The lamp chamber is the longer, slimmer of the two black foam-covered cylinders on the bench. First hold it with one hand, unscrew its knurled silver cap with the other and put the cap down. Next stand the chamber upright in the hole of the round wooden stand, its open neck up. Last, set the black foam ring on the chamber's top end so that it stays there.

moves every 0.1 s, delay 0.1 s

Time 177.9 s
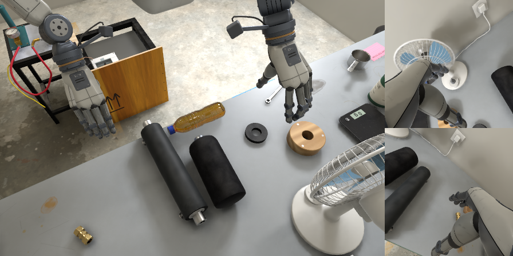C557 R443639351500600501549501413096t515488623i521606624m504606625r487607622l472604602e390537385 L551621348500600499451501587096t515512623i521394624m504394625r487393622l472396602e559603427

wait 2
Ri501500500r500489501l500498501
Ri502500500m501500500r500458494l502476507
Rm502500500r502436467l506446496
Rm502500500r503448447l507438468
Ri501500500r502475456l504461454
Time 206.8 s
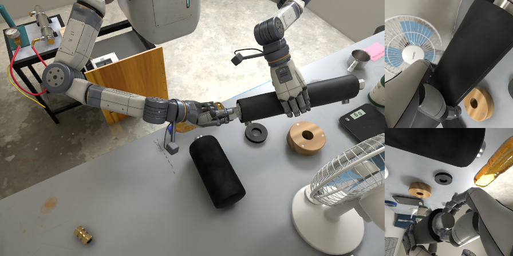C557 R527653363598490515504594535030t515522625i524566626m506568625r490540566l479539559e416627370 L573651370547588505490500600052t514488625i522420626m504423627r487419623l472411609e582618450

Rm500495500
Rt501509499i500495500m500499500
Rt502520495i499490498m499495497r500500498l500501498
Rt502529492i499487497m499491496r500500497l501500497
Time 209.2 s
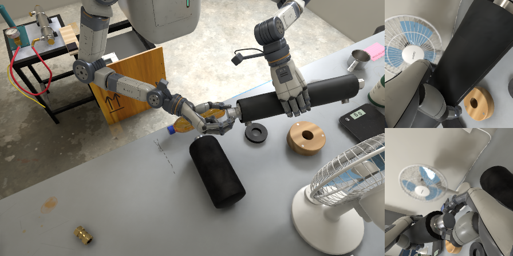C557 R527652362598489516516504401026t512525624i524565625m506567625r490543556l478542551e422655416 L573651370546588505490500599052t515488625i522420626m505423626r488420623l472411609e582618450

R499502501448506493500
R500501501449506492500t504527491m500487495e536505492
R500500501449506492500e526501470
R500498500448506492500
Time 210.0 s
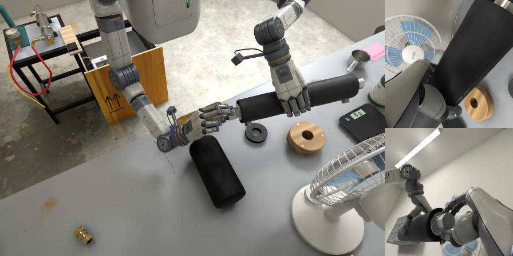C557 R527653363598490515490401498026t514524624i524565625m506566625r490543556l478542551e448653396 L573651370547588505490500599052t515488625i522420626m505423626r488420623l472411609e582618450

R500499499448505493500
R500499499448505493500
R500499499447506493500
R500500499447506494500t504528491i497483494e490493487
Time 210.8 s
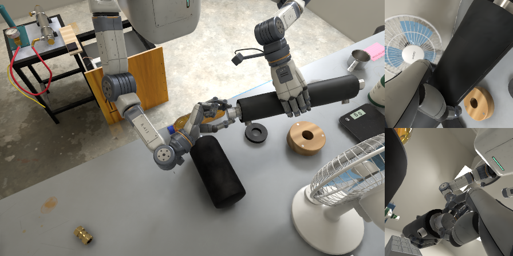C557 R527653363598490515484493598026t516524624i524565625m506565624r490543556l478542551e445645381 L573651370546588505490500600052t515488625i522420626m505423626r488420623l472411609e582618450

R499500499449505492500t502529490m500489496
R500500499449505492500e476505510
R500500500449506493500
R500500500449506493500
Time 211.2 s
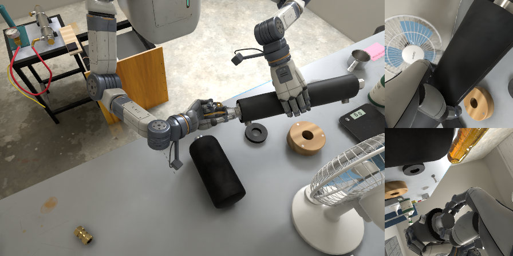C557 R527653362598490516495567574026t516524624i524565625m506565624r490543556l478542551e434646383 L573651370546588505490499599052t515488625i522420626m505423626r488420623l472411609e582618450

R500500500449505492500
R500500500448505492500e478506523
R499499500449505493500
R499499500449505493500
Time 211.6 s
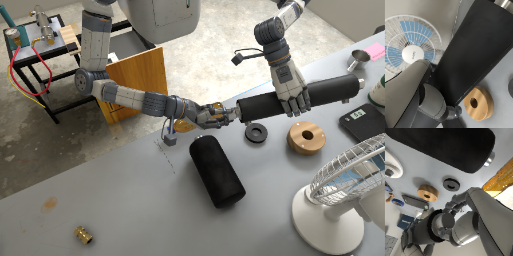C557 R527653362598490515510599505026t516524624i524565625m506566625r490543556l478542551e423648391 L573651370546588505490499599052t515488625i522420626m505423626r488420623l472411609e582618450

R500500500449506493500
R500500500452506493500
R500500501459504494500e498508529
R500501500469503496500t500520494i498487496m500492497e504508526
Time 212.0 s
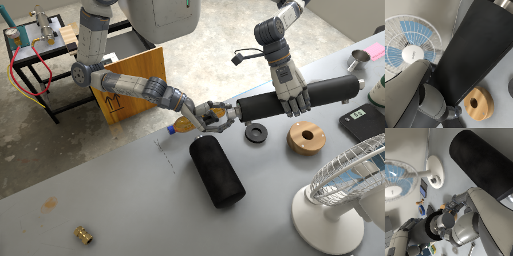C557 R527653362598490515518573434026t516524624i524565625m506566625r490543556l478542551e417651403 L573651370546588505490499600052t515488625i522420626m505423626r488420623l472411609e582618450

R500501499484503498500t500506499i499496499m500498499
Rt500499500i500501500m500501500
R500501500t500497500i500503500m500503500
R500501500500500500500t500495500i500506500m500505500r500500501
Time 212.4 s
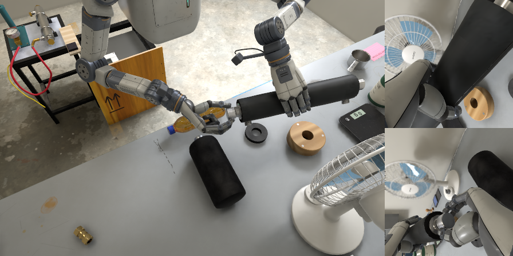C557 R527653362598490515518550415029t516523624i524566626m506567625r490543556l478542551e418653410 L573651370546588505490500600052t515488625i522420626m505423626r488420623l472411609e582618450

Rt500488500i500515500m500515500r500497503l500499501
Rt500490500i499513500m500512500r500498506l501498505
Rt499495500i499508500r500499504l500498504
Rr500500503l500500505
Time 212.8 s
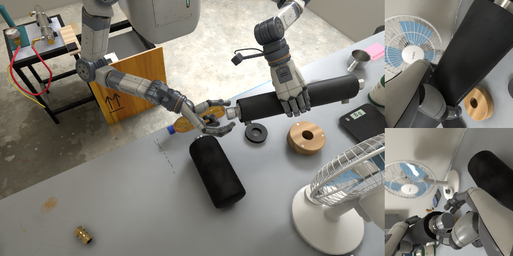C557 R527653362598490515518550415053t516512624i524580626m506580625r490540560l478540554e418653410 L573651370546588505490499600052t515488625i522420626m505423626r488420623l472411609e582618450

Rr500500502l500499504
Rt500501500i500499500l501499504
Rr500500502
Rr500500502
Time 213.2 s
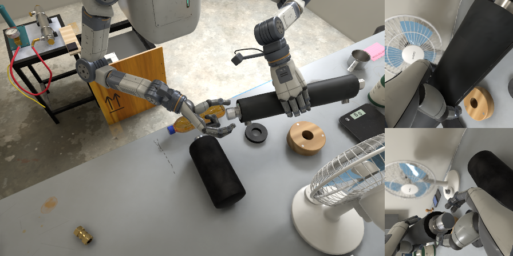C557 R527653362598490515518550415053t515513624i523581626m506581625r490540563l479539559e418653410 L573651370546588505490499600052t515488625i522420626m505423626r488420623l472411609e582618450

Rr500500502
Rr500500502
R498500500503500501500t500498500i500502500m500502500r500500502
R492500499514499502500
R485501498527497504500
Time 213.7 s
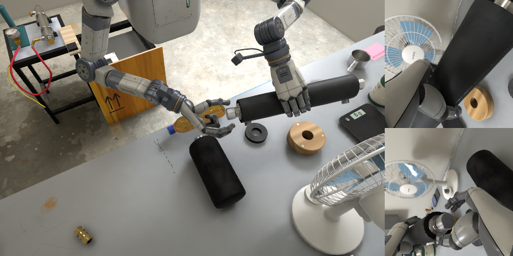C557 R526653362598490515518554418054t515512624i523581626m506582625r490540566l479539559e418653410 L573651370546588505490499600052t515488625i522420626m505423626r488420623l472411609e582618450

R483501497540496506500
R485501498548495507500
R491500499551495507500
R497500499551495507500
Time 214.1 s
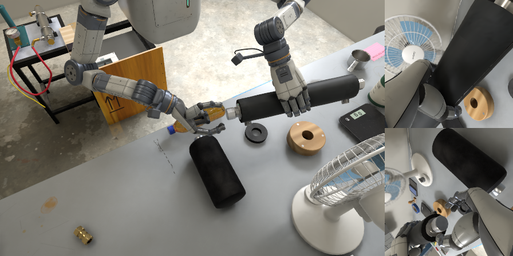C557 R520654361598490515514593467056t515511624i523582626m506583625r490540566l479539559e413648401 L573651370546588505490499600052t515488625i522420626m505423626r488420623l472411609e582618450

R500500500552494507500
R500499500553494507500
R500499500552495507500
R500499500551495507500
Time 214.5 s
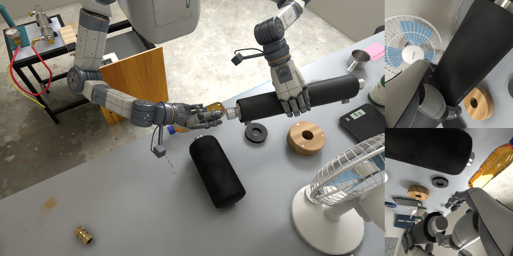C557 R519654361598490514501585553056t515511624i523582626m506583625r490540566l479539559e422645386 L573651370547588505490499600052t515488625i522420626m505423626r488420623l472411609e582618450

R501499500552494507500
R501499500552494507500e531500489
R500500501552495507500
R500500501551495507500
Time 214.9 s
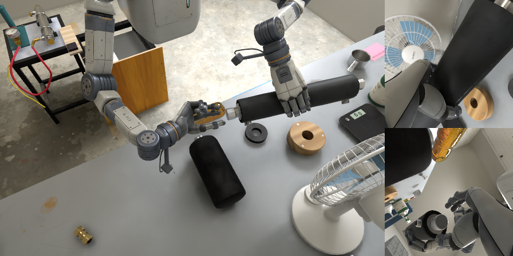C557 R519654361598490515487520597056t515511624i523582626m506583625r490540566l479539559e435644380 L573651370546588505490499600052t515488625i522420626m505423626r488420623l472411609e582618450

R500500500551495507500
R500500500551495507500
R500500500551495508500
R500501500551495508500
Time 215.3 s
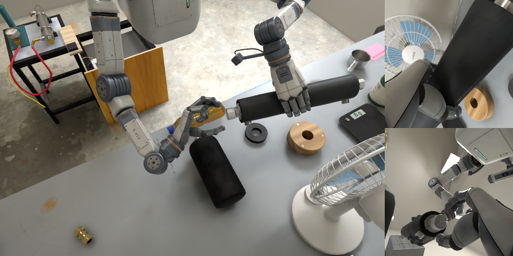C557 R520653361598490515482452586056t515511624i523582626m506583625r490540566l479539559e443645380 L573651370546588505490499600052t515488625i522420626m505423626r488420623l472411609e582618450

R499501501551495507500
R500501501552495508500
R500500501552495508500
R499500500551496507500e482518541
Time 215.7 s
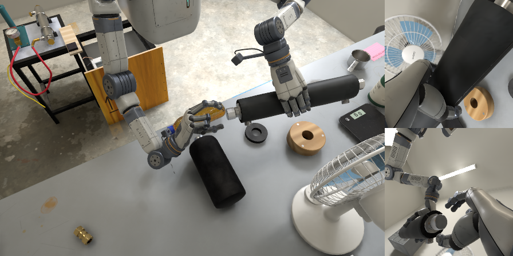C557 R520654361598491515488402516056t515511624i523582626m506583625r490540566l479539559e442652392 L573651370546588505490499600052t515488625i522420626m505423626r488420623l472411609e582618450

R499500500552495507500
R499500501553495507500
R499500501552495508500
R500500501552495508500
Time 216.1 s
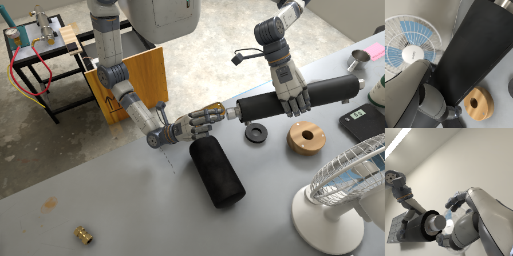C557 R520654361598490515499415448056t515511624i523582626m506583625r490540566l479539559e435656406 L573651370546588505490499600052t515488625i522420626m505423626r488420623l472411609e582618450

R500500501551495508500
R500500501552495508500
R499500501552496508500
R500500500551496508500
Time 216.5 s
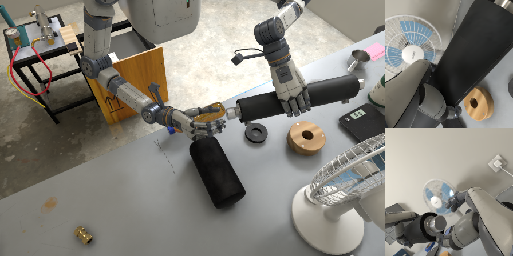C557 R520653361598490515513478403056t515511624i523582626m506583625r490540566l479539559e419655415 L573651370546588505490499600052t515488625i522420626m505423626r488420623l472411609e582618450

R500500500551495508500 Lt498477496m499520493r501505499
R500500500552495508500
R499501500552495508500e483473451
R499501500551495508500
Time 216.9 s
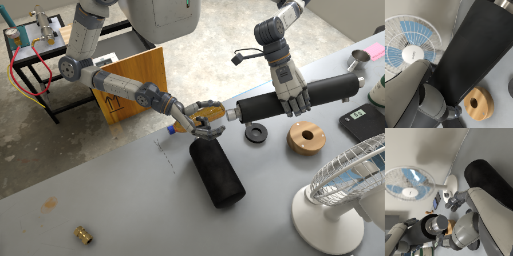C557 R520653361598490515518555418056t515511624i523582626m506583625r490540566l479539559e408647405 L573651370546588505490499600051t515488625i522420626m503423626r488421623l472411609e582618450

R499501500548495507500 Lr500503500
R499500499546495507500
R499500498540496506500
R500499499532496504500
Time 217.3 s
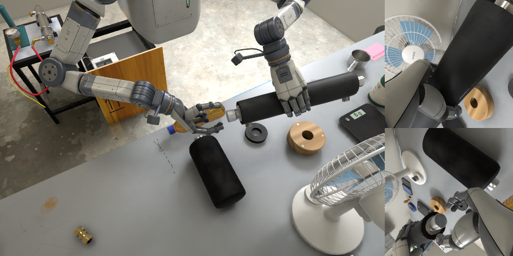C557 R519654361598490514513596477056t515511624i523582626m506583625r490540566l479539559e405635385 L573651370547588505490499600051t515488625i522420626m503423626r488421623l472411609e582618450

R501499500520497502500
R501498500508499501500
hold
Lt496477497m502520493
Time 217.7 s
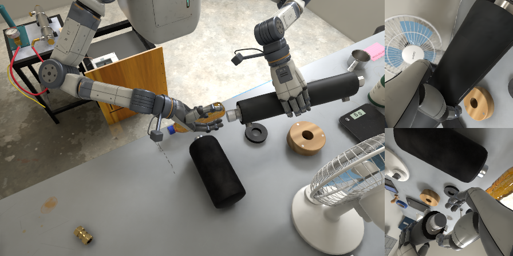C557 R520654361598490515509600502056t515511624i523582626m506583625r490540566l479539559e408633380 L573651370546588505490499600051t515488625i522420626m503423626r488421623l472411609e582618450

R500500499
R507502498499498499500
R515503498499496498500
R518502500499496499500
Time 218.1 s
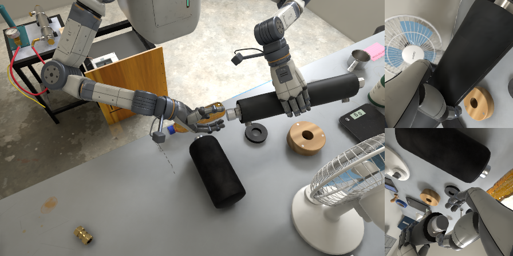C557 R522654361598489517510599502056t515511624i523582626m506583625r490540566l479539559e409633380 L573651370546588505490499600052t515488625i522420626m504423626r488420623l472411609e582618450

R516500502
R510499502
R503499501
hold
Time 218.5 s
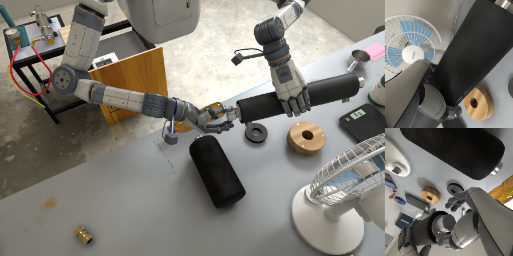C557 R527654361597489520511599501056t515511624i523582626m506583625r490540566l479539559e416636378 L573651370546588505490499600052t515488625i522420626m504423626r488420623l472411609e582618450

Rt500504500i500497500m500497500
Rt500506500i500495500m500495500
hold
Rt500504500i500495500m500496500
Rt500504500i500495500m500496500
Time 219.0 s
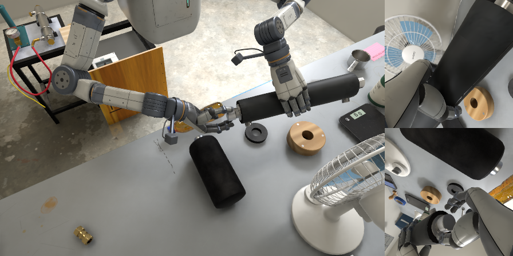C557 R527654361597489520511599501047t515516624i523578626m506579625r490540566l479539559e416636378 L573651370546588505490499600052t515488625i522420626m504423626r488420623l472411609e582618450

Ri500495500m500496500
Rt500504500i500494500m500496500
Rt500504500i500494500m500496500
Rt500504500i500494500m500496500
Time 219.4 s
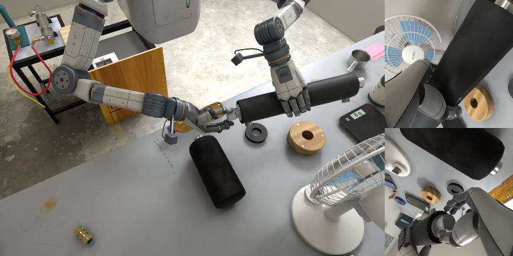C557 R527654361597489520511599501038t515520624i523572626m506574625r490540566l479539559e416636378 L573651370546588505490499600052t515488625i522420626m504423626r488420623l472411609e582618450

Rt500504500i500494500m500496501
Rt500504500i500494500m500496501
Rt500499500i500494500m500495500
Rt500499500i500499500m500494500
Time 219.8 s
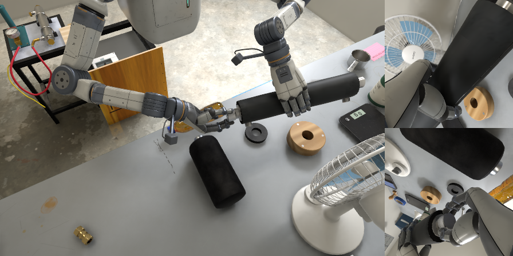C557 R527654361597489520511599501029t515523624i524565626m506569626r490540566l479539559e416636378 L573651370547588505490499600052t515488625i522420626m504423626r488420623l472411609e582618450

Rt500505499i500497499m500498499
Rt501519496i499493498m500495498r500500498l500501498
Rt503529491i498487495m500491495r500500497l501500497
Ri498486495m500489495l501500497
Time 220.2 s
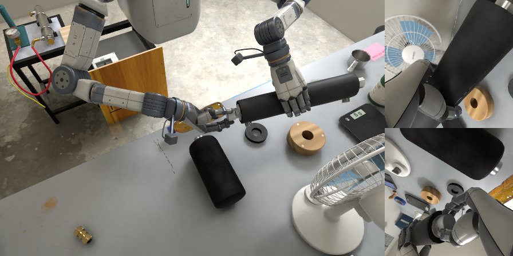C557 R527654361597489520511599501027t515523624i524563626m506567626r490540566l479539559e416636378 L573651370546588505490499600052t515488625i522420626m504423626r488420623l472411609e582618450

Rt503527492i498485495m500487495r500500497l501500497
Rr500500497
Rt503527491l500500498
Rt503528491i497485495r500500497l500500498
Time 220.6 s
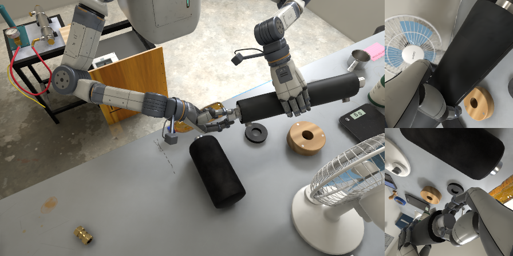C557 R527654361597489520511599501025t515525624i524563626m507567625r490540562l479539555e416636378 L573651370547588505490499600052t515488625i522420626m504423626r488420623l472411609e582618450

R500500500499500499500t503529491m499487495l500500498
R500500500490501498500t503529490i497484494r500501497l500501498
R500500500478503496500t503530489m499486494
R500500500465504493500l500501499e491510517
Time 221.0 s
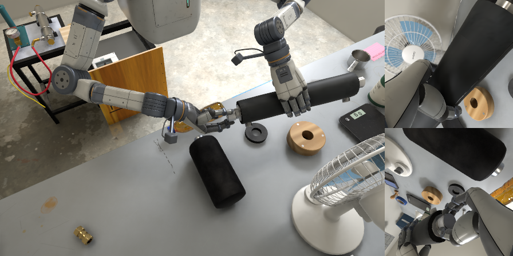C557 R527654361597489520512599495025t515525624i524563626m506567625r491540559l479540553e415636379 L573651370547588505490499600052t515488625i522420626m504423626r488420623l472411609e582618450

R500500500456505491500r499501498l500501499e494521532
R499499500451505490500
R499499500448506490500
R500499499448507490500
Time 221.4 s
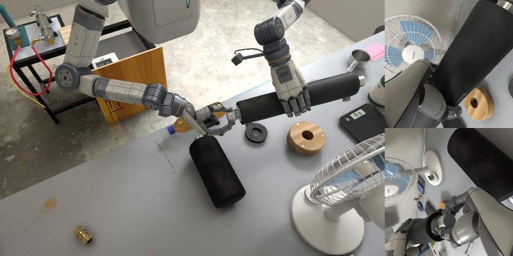C557 R527654361597488521523568431025t516525624i524563626m506567625r490542556l478541551e413646395 L573651370547588505490500599052t515488625i522420626m504423626r488420623l472411609e582618450

R500500500449507490500t502530490r500502499l500501499
R500500500448506490500
R500500500448506491500
R500500501448507490500
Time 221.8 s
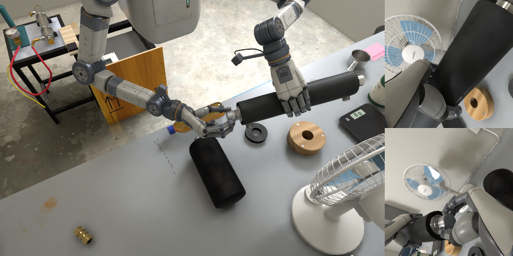C557 R527654360597488520521505402025t516525624i524563626m506567625r490543556l478542551e418652407 L573651370547588505490500599052t516488625i522420626m504423626r488421623l472411609e582618450

R500499501449506490500
R500499500449506490500
R500498500448506489500
R500498500449506490500 Lt494477496r500503499
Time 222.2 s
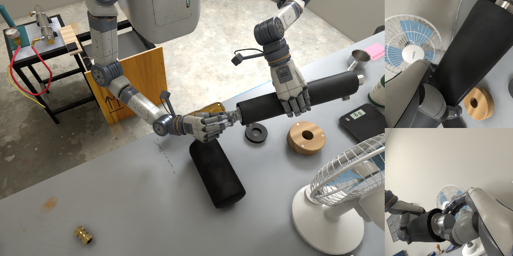C557 R527654361597489520505425434025t516524624i524562625m506566625r490543555l478542550e436656404 L573651370547588505489500599052t516488625i522420626m504423626r488421623l472411609e582618450

R500498500449506490500
R500499500448505490500
R500499499448505491500
R500498499448506491500t502531489m500488496
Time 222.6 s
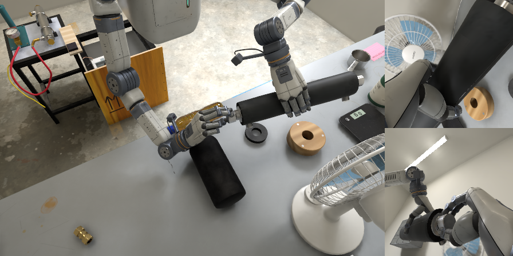C557 R527654362597488520489401497025t516524624i524562625m506566625r490543555l478542550e448651392 L573651370547588505490500599052t516488625i521420626m504423626r488421622l472411609e582618450

R500498499448506490500
R500499498449506490500
R500499497447506491500
R500499498447506491500
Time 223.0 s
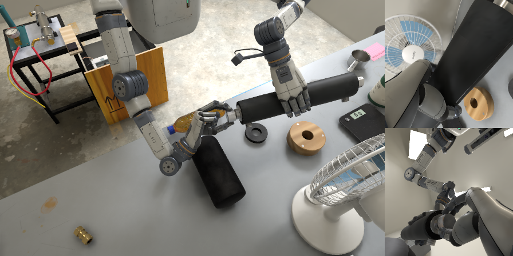C557 R527654362597488520478430568025t516524624i524562625m506566625r490543555l478542550e456641378 L573651370546588505490500599052t515488625i521420626m504423626r488420622l472411609e582618450

R500499498447507490500
R500499498448507490500
R500499499449506490500e467503501
R499499499448506490500
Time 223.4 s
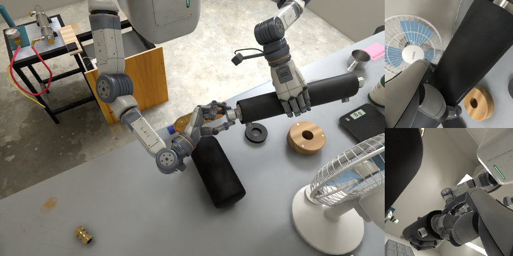C557 R527654362597489520480502598025t515524624i524562625m506566625r490543555l478542550e444640375 L573651370546589505490500599052t515488625i521420626m504423626r488420622l472411609e582618450

R497500498448507490500
R496500498448506490500
R496500499448506490500
R496500500456505491500
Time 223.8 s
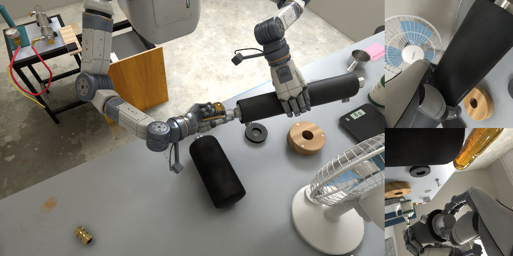C557 R526654361597489520497581559025t514525624i524562625m506567625r490543555l478542550e425641379 L573651370546589505490499599052t514488625i522420626m504423626r488420622l472411609e582618450

R496499500465504493500e480503514
R498499499479502496500
R499500500492501499500
hold
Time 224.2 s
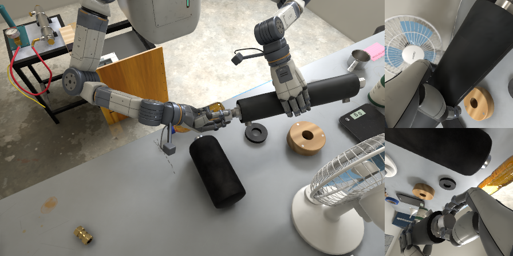C557 R525654361597489520508598518025t514525624i524562625m506567625r490543555l478542550e419641383 L573651370546588505490499600052t514488625i522420626m504423626r488420622l472411609e582618450

hold
R492501499
R483502497
R476503494499499503500
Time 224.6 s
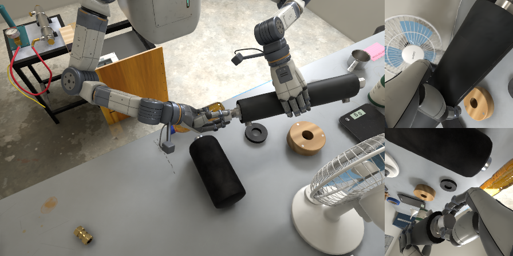C557 R524655360597489520507598518025t514525624i524562625m506567625r490543555l478542550e418641383 L573651370546588505490499600052t514488625i522420626m504423626r488420622l472411609e582618450

R475505491496497506500t505531489m499486495
R477508489493495511500
R480508487491495515500
R482509486489494517500
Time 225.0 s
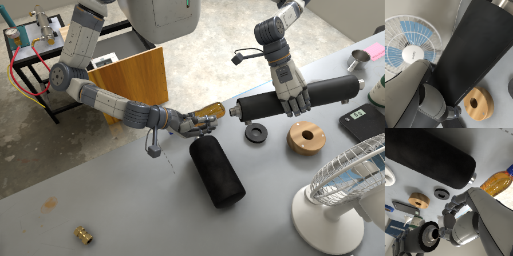C557 R513658357597500524497599512025t515525624i524562625m506566625r490543555l478542550e412637382 L573651370546589505490499600052t514488625i522420626m504423626r488420622l472411609e582618450

R482510486489493518500
R481510486489493518500 L500495500498499503500
R481511486488493518500 L502493500495497506500
R482511487488493518500 L504490500493496510500
